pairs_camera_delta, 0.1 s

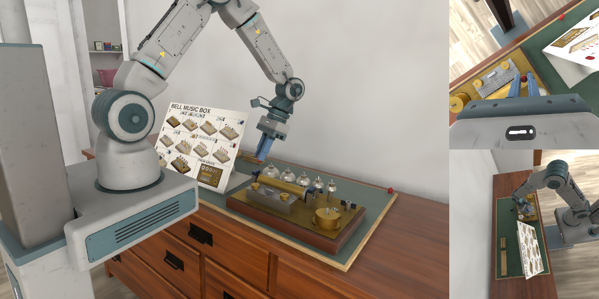R 112 19 885, -39 91 16, -34 -30 89, 14. Base. Camera 462, 0 -95 -31

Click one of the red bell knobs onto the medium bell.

position x=+52 y=+0 z=-10 rotation rx=+0.0 ry=+2.4 rz=+0.8 grip=-14 | base forward=+0 left=+0 turn_left=+0.0
